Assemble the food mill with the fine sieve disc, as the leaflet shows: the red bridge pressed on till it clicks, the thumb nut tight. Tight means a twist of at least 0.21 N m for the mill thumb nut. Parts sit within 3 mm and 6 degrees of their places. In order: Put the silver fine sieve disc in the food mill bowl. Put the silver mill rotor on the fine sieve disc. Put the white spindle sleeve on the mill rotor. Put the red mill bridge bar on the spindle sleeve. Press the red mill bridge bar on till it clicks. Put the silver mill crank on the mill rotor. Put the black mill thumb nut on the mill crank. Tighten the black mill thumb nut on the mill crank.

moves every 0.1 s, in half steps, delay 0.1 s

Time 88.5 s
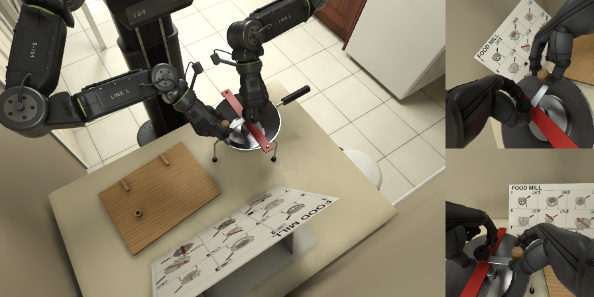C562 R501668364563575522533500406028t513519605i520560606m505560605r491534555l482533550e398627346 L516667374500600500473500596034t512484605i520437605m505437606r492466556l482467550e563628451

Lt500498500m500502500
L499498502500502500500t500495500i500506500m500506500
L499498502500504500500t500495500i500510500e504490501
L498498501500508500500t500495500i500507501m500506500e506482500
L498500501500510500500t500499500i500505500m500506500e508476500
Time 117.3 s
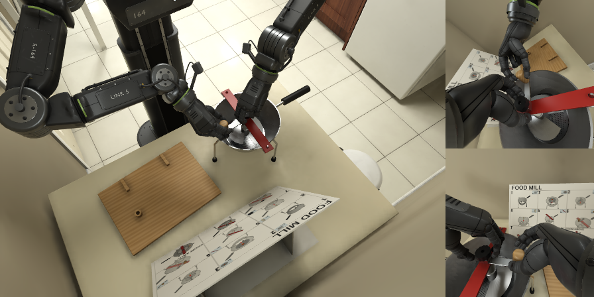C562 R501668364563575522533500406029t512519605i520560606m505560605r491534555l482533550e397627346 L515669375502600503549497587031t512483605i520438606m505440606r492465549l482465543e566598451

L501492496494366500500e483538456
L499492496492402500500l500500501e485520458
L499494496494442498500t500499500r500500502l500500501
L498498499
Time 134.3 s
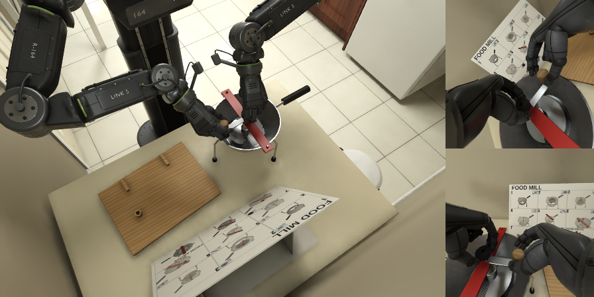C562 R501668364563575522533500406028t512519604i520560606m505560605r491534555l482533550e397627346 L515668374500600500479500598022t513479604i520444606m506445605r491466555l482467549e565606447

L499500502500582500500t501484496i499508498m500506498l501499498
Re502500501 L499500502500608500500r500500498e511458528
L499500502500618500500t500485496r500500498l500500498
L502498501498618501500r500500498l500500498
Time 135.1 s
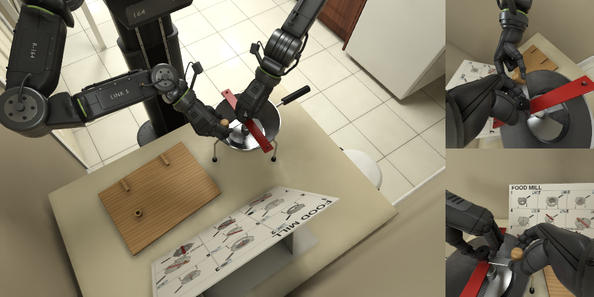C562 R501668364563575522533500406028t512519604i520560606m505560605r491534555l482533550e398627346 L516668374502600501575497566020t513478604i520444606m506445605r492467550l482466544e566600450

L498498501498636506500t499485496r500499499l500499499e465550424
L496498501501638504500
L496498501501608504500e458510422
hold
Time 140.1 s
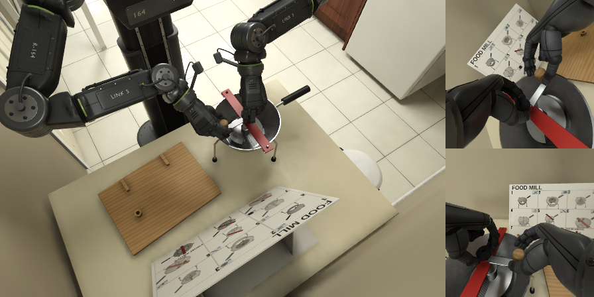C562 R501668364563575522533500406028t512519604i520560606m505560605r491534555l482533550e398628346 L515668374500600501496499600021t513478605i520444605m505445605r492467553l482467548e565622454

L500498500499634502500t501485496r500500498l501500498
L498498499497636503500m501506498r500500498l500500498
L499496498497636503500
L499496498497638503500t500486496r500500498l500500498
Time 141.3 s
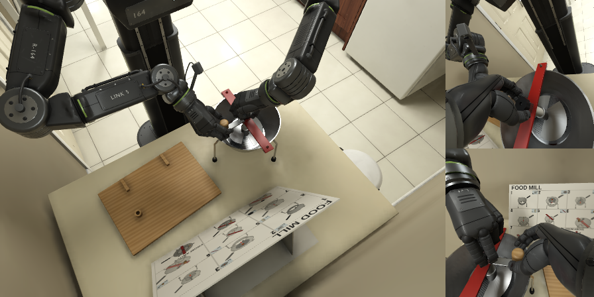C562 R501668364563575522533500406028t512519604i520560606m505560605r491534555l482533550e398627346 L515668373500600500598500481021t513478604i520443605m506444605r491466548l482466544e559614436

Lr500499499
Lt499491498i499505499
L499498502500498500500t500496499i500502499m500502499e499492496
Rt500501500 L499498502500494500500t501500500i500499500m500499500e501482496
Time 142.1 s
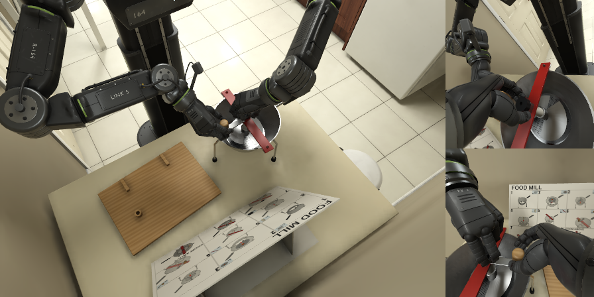C562 R501668364563575522533500406028t513519604i520560606m505560605r491534555l482533550e397627346 L515668373501600500600499504026t513480605i520441606m506442606r491465547l482465543e563610442

L499498504498362501500t500502500
L497496503497368503500r500500501l500500501
L495496503497374503500r500500503l500502502e512450530
L493496502497378503500
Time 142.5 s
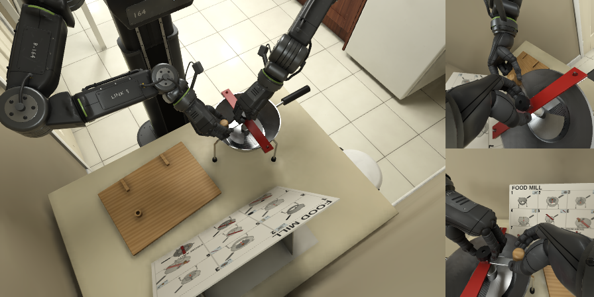C562 R501668364563575522533500406029t512519604i520560606m505560605r491534555l482533550e397627346 L516669374503600501577497564030t512482605i520439606m506439606r491465547l482465543e566606450

L493496502495376503500i500501500r500500503l500501502
L496496501496368501500r500500503l501501504
L499494498494364500500r500500503e486538461
L499492496492394500500t500499500
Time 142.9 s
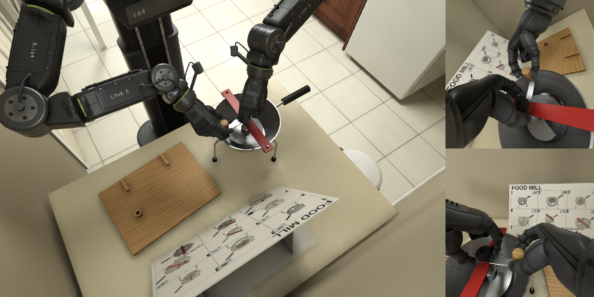C562 R501668364563575522533500406029t512519604i520560606m505560605r491534555l482533550e397627346 L515669374500600503511497599030t512482605i520440606m506439606r492465552l482467547e566606450

L499494496494436498500r500500502l500500502
L498496499496472499500
L499498502
Lr500501501
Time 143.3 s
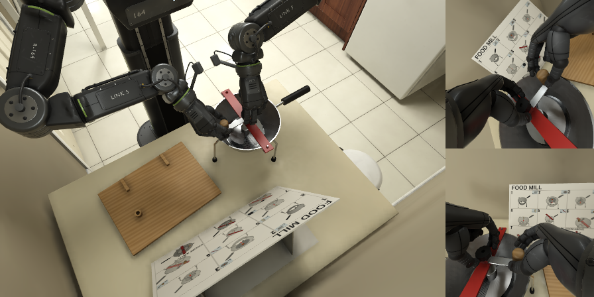C562 R501668364563575522533500406029t512519604i520560606m505560605r491534555l482533550e398628346 L515668373499600500474500597030t512482605i520440606m506439606r492465554l482468549e565608446

hold
hold
L499500502501502498500t500495500i500506500m500506500
L499500502501506498500r500500501
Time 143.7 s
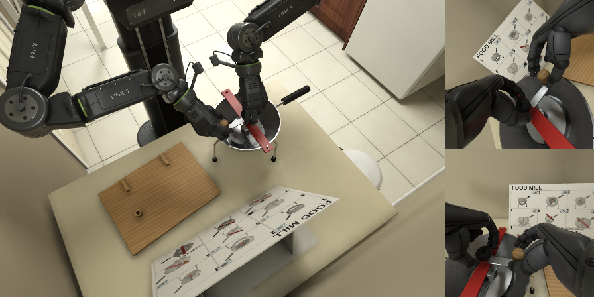C562 R501668364563575522533500406029t512519604i520560606m505560605r491534555l482533550e398628346 L515668373500600500473500596029t512482605i520440606m506439606r492466555l482467550e565608446

L499500502500508500500t500499500i500506500m500506500
L499500502500510500500t500496499i499502499m500501499
L499500502500516500500t501490497i499504498m499503498r500500498l500500499
L499498502500528500500t501484496i499506498m499505498l501500498
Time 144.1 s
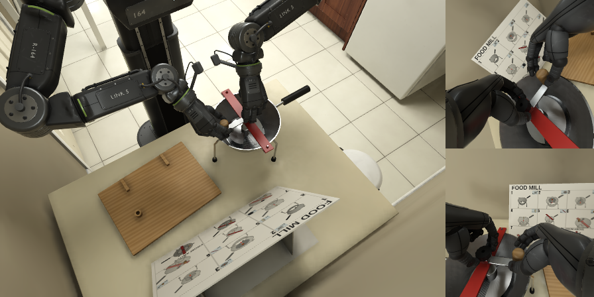C562 R501668364563575522533500406029t512519604i520560606m505560605r491534555l482533550e397628346 L515668373500600500477500597023t512480605i520445606m506445605r492466556l482467550e565608447

L499498502500560500500t501484496i499507498m500506498r500500497
L499500502502594501500i499508498l501499498e514462531
L499500504500616500500r500500498l501500498
Rt500501500 L499498502499624502500r500500498l500500498
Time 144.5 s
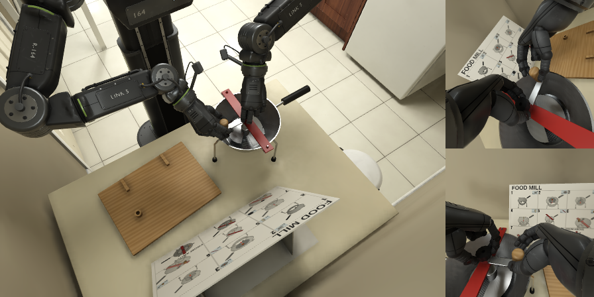C562 R501668364563575522533500406029t513518605i520560606m505560605r491534555l482533550e397627346 L515669374501600502512498599020t513478604i520445605m505445605r492466553l483467547e566606450

L502498501498622501500r500500498l500500498
L501496496497620503500
L501496498497622503500r500500498l500499498
Rt500502500 L498498499498630506500
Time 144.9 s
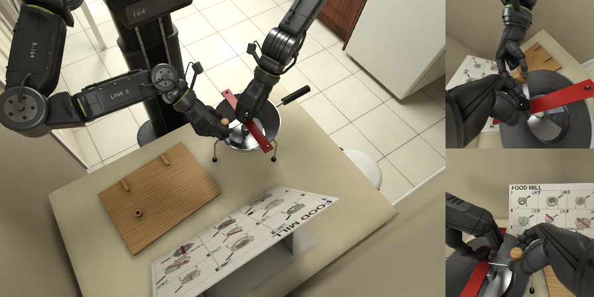C562 R501668364563575522533500406029t513518605i520560606m505560605r491534555l482533550e398627346 L516669374502600502570497571020t513478604i520444605m506445605r492466551l482467545e566600451

L496498501498636506500
L496498501498640506500t499487496r500499498l500499499e458538413
L495496503499622504500
L495496503501582504500
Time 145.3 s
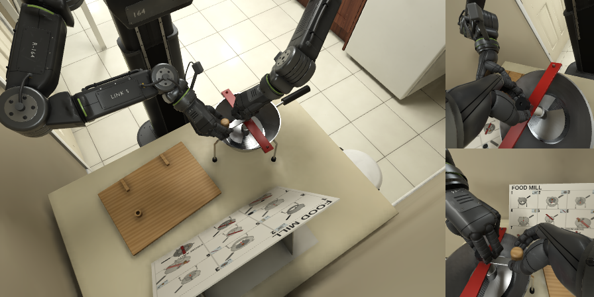C562 R501668364563575522533500406028t513519605i520560606m505560605r491534555l482533550e398628346 L516669374501600500600499499020t513478604i521444605m506445605r492465548l482465543e561609439

hold
hold
L499498504500506500500r500499499
hold
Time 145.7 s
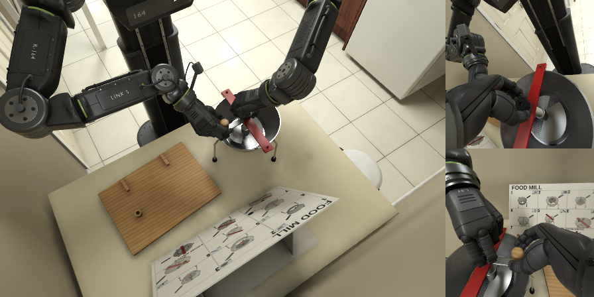C562 R501668364563575522533500406028t513519605i520560606m505560605r491534555l482533550e398628346 L515668374499600500598501481021t513478604i520444605m506445605r492465548l482465543e559609435

hold
hold
Rt499501499
hold
Rt499500499 L499496502
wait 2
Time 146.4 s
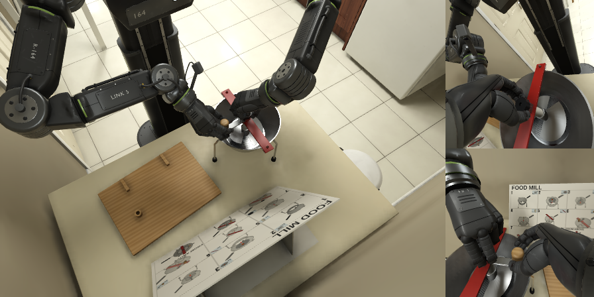C562 R501668364563575522533500406028t512519604i520560606m505560605r491534555l482533550e397628346 L515668374499600500598501480021t512478604i520444605m506445605r492464547l482465543e559609435

Rt500501500
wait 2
Rt501501501 L499496502501496498500t500492499i499505499m500504499e499494498
L499498502501488498500t500499500i500501500m500501500e503492505
L499498502501450498500t500501500i500499500m500499500
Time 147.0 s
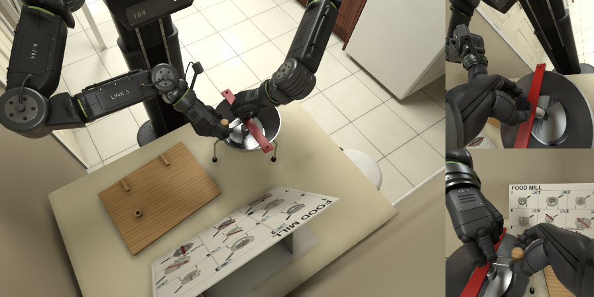C562 R501668364563575522533500406028t512519604i520560606m505560605r491534555l482533550e397628346 L515668374500600500598500480021t512478604i520444605m506444605r492464547l482465543e559609435

L501498502498408499500t500501500i500499500m500498500e535480562
Rt500500499 L501498502498376499500t500502500i500498500m500498500
Rt500499500 L501498502498362499500t500503500i500498500m500497500
L499498504498366501500t500502499i500498499e522434556
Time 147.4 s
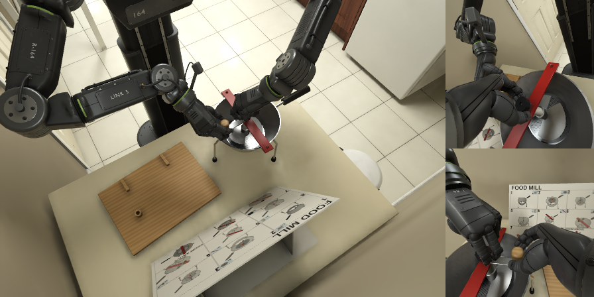C562 R501668364563575522533500406027t513520605i520560606m505560605r491534555l482533550e397627346 L516668373502600500598498519025t512480605i521442606m506442606r492464547l482465543e563606442

L497496503497376503500m500499499e511428536
L495496505497384503500e509468527
L493496504497384503500e510518524
L495496503497376503500
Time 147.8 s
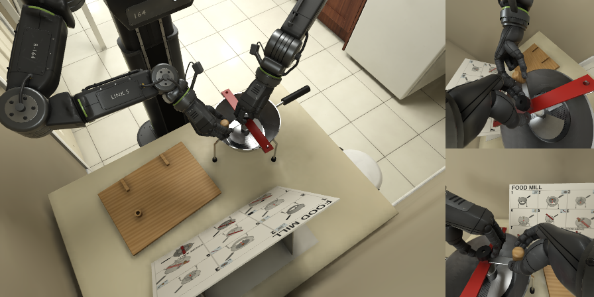C562 R501668364563575522533500406029t513519605i520560606m505560605r491534555l482533550e397628346 L516669374502600501563497578029t512482604i521440605m506440605r492464547l482465543e566597450

L499496498496366501500t500500501i499500501r500502502l500502502
L501494496494364500500e485540458
L501494496492396500500
Lr500500502l501500501
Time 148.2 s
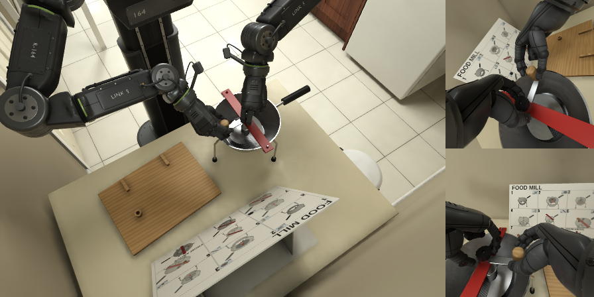C562 R501668364563575522533500406029t513519605i520560606m505560605r491534555l482533550e398627346 L516669374500600503500497600029t512482604i520439606m506440605r492466549l482467544e566604449

Lr500499504l500499503
L499498502
Lr500500503l500500503
hold
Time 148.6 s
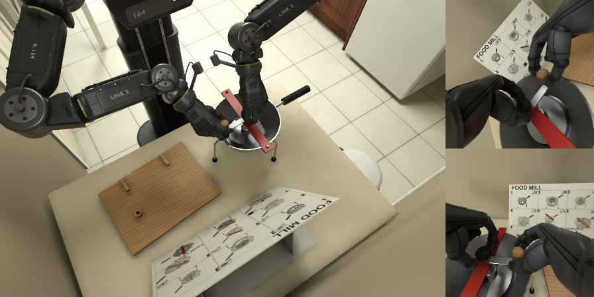C562 R501668364563575522533500406029t513519605i520560606m505560605r491534555l482533550e398628346 L516668374500600499474501596029t512482605i520440606m506440605r492465552l482466547e565605446

Lt500494500i500507500m500504501r500501503l501501502
L498500501502504501500
L498500501502506501500t500499500i500506500m500505500l500500501
L498500501500508500500t501496499i500503499m500502499
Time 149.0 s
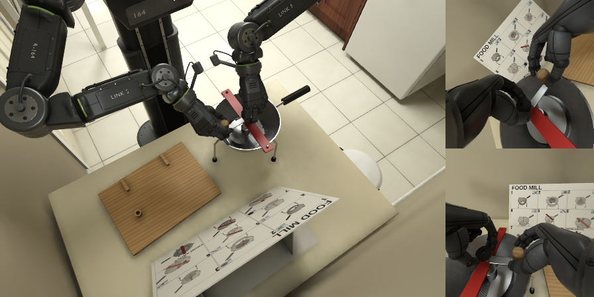C562 R501668364563575522533500406029t513519605i520560606m505560605r491534555l482533550e398628346 L516668374500600500474500597024t512480605i520444606m506443606r492466555l482467549e565605446

L499500502500514500500t502490497i499505498m499503498r500500499l500500499
L498498501500520500500t502484496i499507498m499505498r500500497l500500498
L498498501500544500500t502483496i499508498l501500498e509484519
L497500503501578498500i499509497m500505498r500500497l501500498
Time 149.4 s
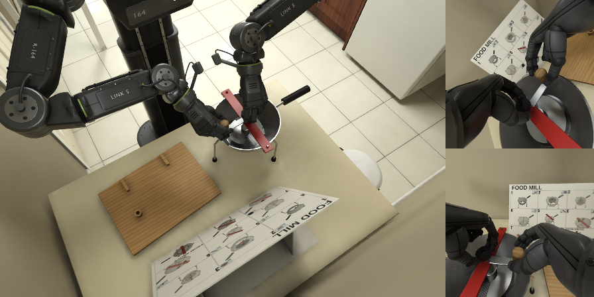C562 R501668364563575522533500406029t513519605i520560606m505560605r491534555l482533550e398628346 L516668374500600500480500598022t512479604i520445606m505445605r492467555l482467549e565605447

L497500503500606500500m500505498l501499498
L497500503500616500500r500500498l500500498
L500498500499614502500r500500498l500500498
L501498498498610501500e496494491
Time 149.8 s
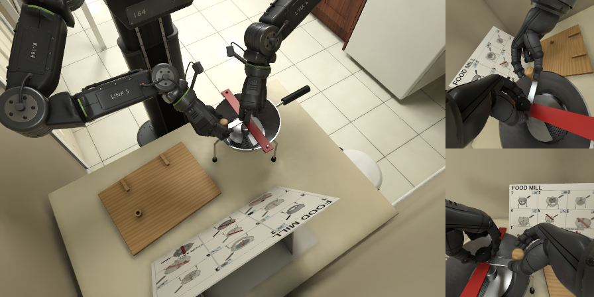C562 R501668364563575522533500406029t513518605i520560606m505560605r491534555l482533550e397627346 L515669374501600502536498593020t512478604i520444605m505445605r492467551l483467546e566598451

L501496498497610503500t502486496i498510497r500500498l500500498
Rt499501500 L500496500497616503500
Rt499501499 L498498501499626504500
Rt499502499 L497498503499634504500r499499499l500499499
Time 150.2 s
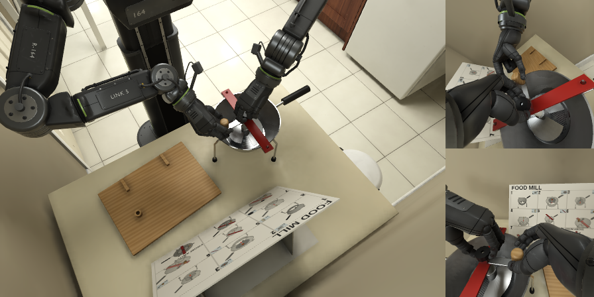C562 R501668364563575522533500406029t513518605i520560606m505560605r491534555l482533550e398627346 L516668374502600501582498557020t513478604i520444605m505445605r492467549l482467544e565604448

L495498503499640504500e456534411
L495496503499618504500
L495496503499578504500
Rt500501500 Lt500486496i499511497r500499499l500499499
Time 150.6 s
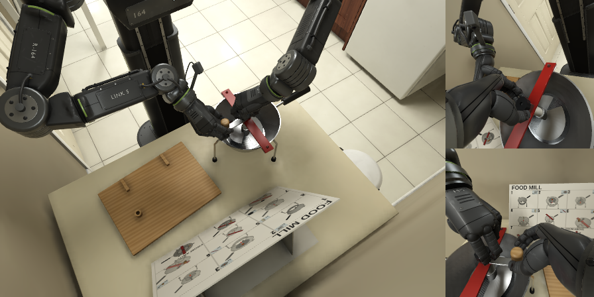C562 R501668364563575522533500406028t512519604i520560606m505560605r491534555l482533550e398628346 L516668374501600500600499497021t513478604i520444605m505445605r491466548l482466543e561608438

hold
hold
hold
L499498502
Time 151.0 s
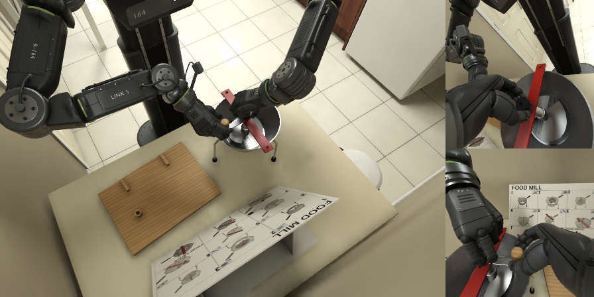C562 R501668364563575522533500406028t512519604i520560606m505560605r491534555l482533550e398628346 L515668374499600500598501480020t512478604i520444605m505445605r492465547l482465543e559608435

L499498502501498498500t500491498i499506499m500503499r500499500
L499498502501496498500t500499500i500501500m500501500r500499500
L499498502501478498500t500501500i500499500m500499500r500501500
L499500502500438500500t500501500i500499500m500498500r500501500e524492542
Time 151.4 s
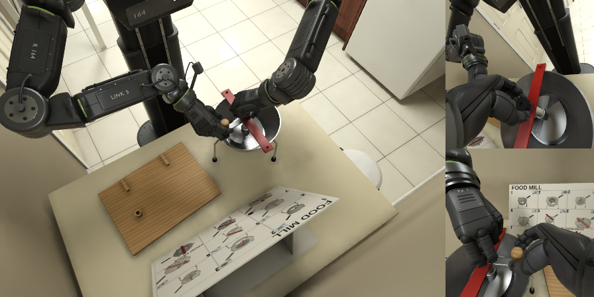C562 R501668364563575522533500406028t512519604i520560606m505560605r491534555l482533550e397628346 L515668374500600500598500481022t512478605i520444606m505444605r492464547l482465542e559608435

L499500502500398500500t500501500i500498500m500498500
Rt500499500 L501500502498368499500t500502500i500497500m500497500e540462578
L501498502498360499500
L499496502498368501500
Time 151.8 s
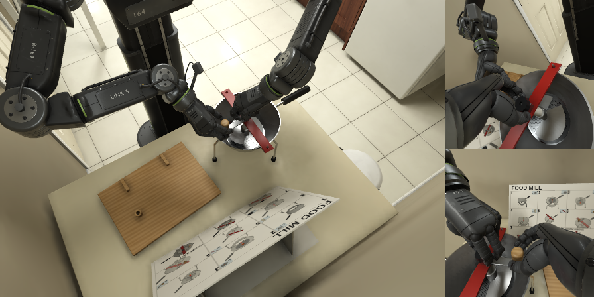C562 R501668364563575522533500406028t512520604i520560606m505560605r491534555l482533550e397627346 L516669374502600501597498524026t512480605i521441606m505442605r492465547l482465542e563606443

L497494503497380503500e508434531
L493496504497386503500e506482522
L493496504497382503500
L496496501495374503500t501500500r500500503l500501502
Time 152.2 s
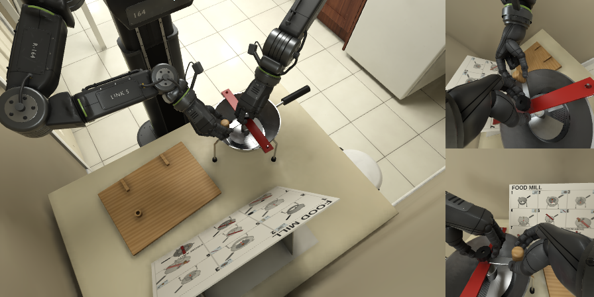C562 R501668364563575522533500406029t512519604i520560606m505560605r491534555l482533550e397628346 L516669374502600502559497580029t512482605i521439606m505440605r492465547l482465542e566596450

L499494498494362500500r500501503l500502504
L499492496492372500500e483538456
L499492496492410500500r500501502l500501503
L499494496494450498500i499500500l501500503
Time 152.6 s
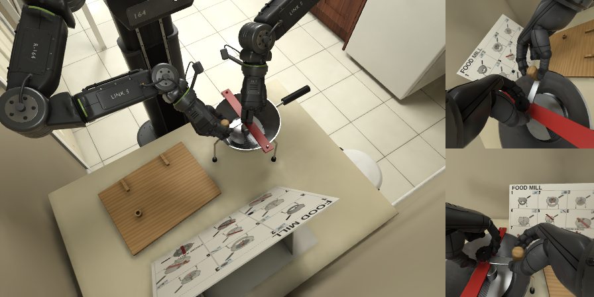C562 R501668364563575522533500406029t512519604i520560606m505560605r491534555l482533550e398628346 L515669374500600502494498600029t512482605i521439606m505440605r492466550l482467546e566604448

L500498500r500500502l501500503
Lr500500502l501500501
Ll500500501
Lr500500502
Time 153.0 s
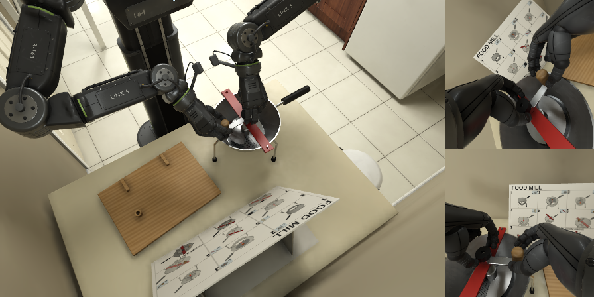C562 R501668364563575522533500406029t512519604i520560606m505560605r491534555l482533550e398628346 L515668374500600500473500596029t512482605i520439606m505440605r492467553l482467549e564605445

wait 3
L498500501
hold
hold
L499500502
hold
L499500502
hold
Le501520504
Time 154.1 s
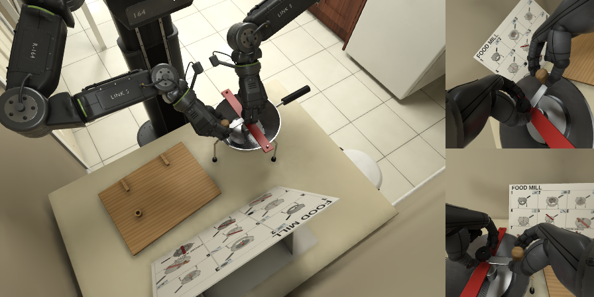C562 R501668364563575522533500406029t512519604i520560606m505560605r491534555l482533550e397628346 L515668374500600500473500596029t512482605i520439606m505440605r492467554l482467549e564605445

Le503540511
Le503558518
Le500564516
Le498554514
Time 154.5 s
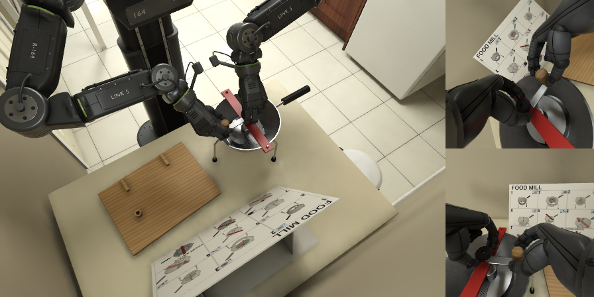C562 R501668364563575522533500406029t512519604i520560606m505560605r491534555l482533550e397627346 L515668374500600500473500596029t512482605i520439606m505440605r492467554l482467549e565609446

L499500502500500500500
hold
hold
hold
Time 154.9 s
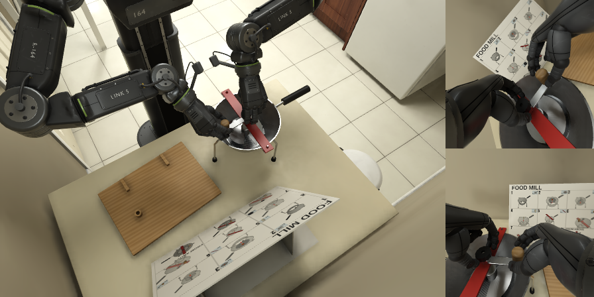C562 R501668364563575522533500406029t512519604i520560606m505560605r491534555l482533550e397627346 L515668374500600500473500596029t512482605i520439606m505440605r492467554l482467549e564616448

Rt500502500i500496500m500497500 L499498502500504500500t500497500i500504500m500502500r500500501l500500501
Rt500504500i500494500m500495500 L499498504500506500500t500494500i500506500m500505500
Rt500504500i500494500m500495500 L499498504500508500500t500497500i500506500
Rt500504501i500496500m500495500 L499498502500510500500t500501500i500505500m500505500
Rt500504500 L498498501500516500500t501493498i500505498m500502499
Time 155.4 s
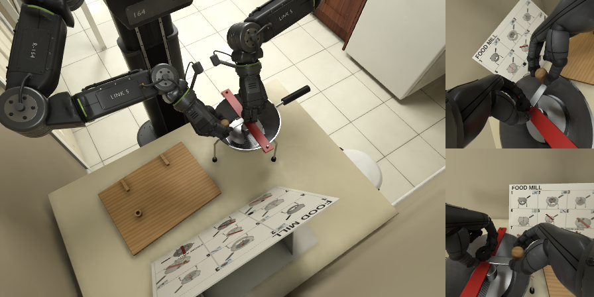C562 R501668364563575522533500406021t512521604i520555606m505556605r491534555l482533550e398627346 L515668374500600500475500597023t512480605i520443606m505444605r492467555l482467550e565616449

Rt501505499i499496499m500497499 L499500502500526500500t502480494i499509497m500506497r500499498l500500498
Rt502516495i499492497m500493496r500500498l501500498 L498500501500546500500t503470489i498513495m500510495r500500497l501500498
Rt502521492i498489496m500489495 L499498502500566500500t503470488i498515495m500511495
Rt502518494i499492497m500491496r500500497 L499498502499580502500i498516495m500512495r500500498l501499498
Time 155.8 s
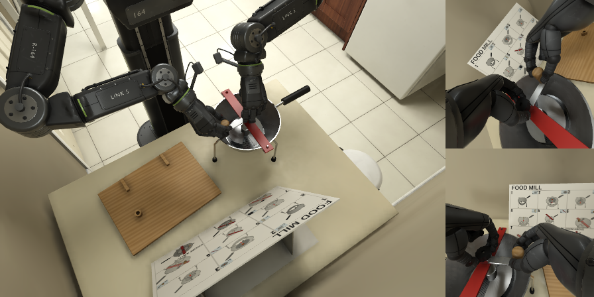C562 R501668364563575522533500406016t513524604i520551605m505554605r491534555l482533550e397627346 L515669374500600501488499599020t513478604i520445605m505446604r492466554l482467549e566615451

Rt501513496i499494498m500492497l501500498 L499498502499588502500r500500498
Rr500500498 L498498501498590501500i497516494r500500498l500500498e507464510
Ri499495499r500500498l501500498 L498498501498590501500t503472489r500500498l500500498
Rt501512497m499493498r500500498l500500498 L500498500498588501500
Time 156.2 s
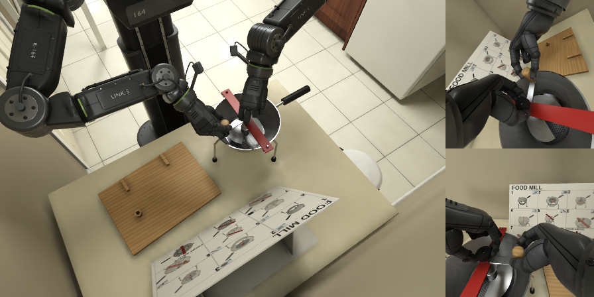C562 R501668364563575522533500406015t513524604i520550605m506554605r491534552l483533547e398627346 L515669374500600501533499594019t513477604i521445606m505445605r492466551l483466547e567611455

Rr500500498 L500498500498588501500t503473489r500500498l500500498
Rt501511497i499496499r500501498l500500498 L500498500499590502500
Rt500510497i500497499m500494498r500501498l500501498 L498498501499592502500t502474490m499511495r500499498l500499498
Rm500495498 L498498501500592500500
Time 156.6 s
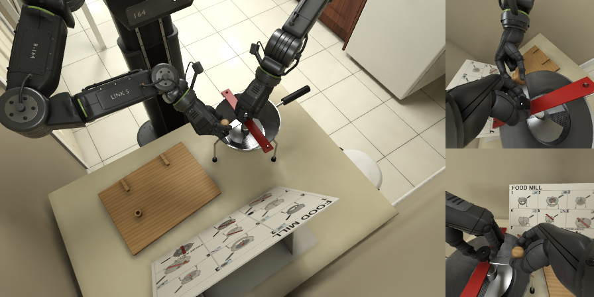C562 R501668364563575522533500406016t513523604i520550605m505553605r492534549l482533545e398628346 L516669374500600500577499564019t514477604i521444605m505446605r492466549l482467544e566610451

Rr500501498 L497498503499592502500
Rt500511497l500501499 L498498501499592502500
Rt500513497i499497499m500495498r500501499 L497498503499588502500t499474489i497517494m501511495r499499499l500499499e471514442
Rt500514496m500494498r500501499 L497498503500564500500
